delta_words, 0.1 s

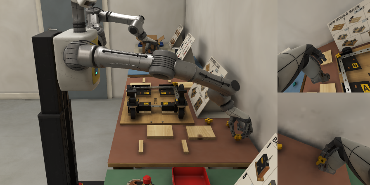R 457 650 1255, 0 100 0, 95 0 -30, 23, tips 15 28 134, 25 67 136, 7 69 135, -11 44 67. L 88 431 1988, 4 100 0, -95 4 -30, 46, tips 14 -20 134, 26 -82 136, 6 -82 135, -11 -43 71. Base. Camera 1508, -1 33 95, 100 2 0

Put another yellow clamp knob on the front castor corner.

R up 17 close 15t502522494i498488496m500491496r500501497 L right 0 open 1t500500500i500500500r500500499 B500500500
